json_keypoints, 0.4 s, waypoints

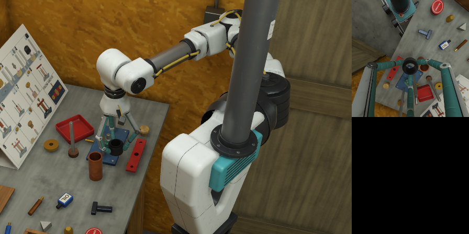R 434 -147 973, 0 0 -100, 88 48 0, 39, tips 0 -27 199, 23 13 199, -21 12 199. Base. Camera -365 636 2078, 45 -60 -66, -76 -65 8
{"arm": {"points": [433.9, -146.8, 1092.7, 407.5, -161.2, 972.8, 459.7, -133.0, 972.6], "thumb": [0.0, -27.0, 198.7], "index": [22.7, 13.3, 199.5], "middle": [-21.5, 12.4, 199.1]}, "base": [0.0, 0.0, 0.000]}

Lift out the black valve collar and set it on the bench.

{"arm": {"points": [422.1, -138.8, 985.0, 402.1, -149.4, 865.0, 441.8, -127.4, 865.0], "thumb": [0.0, -14.0, 195.4], "index": [5.6, 2.5, 193.3], "middle": [-5.4, 2.6, 194.1]}, "base": [-0.3, -0.4, 0.000]}
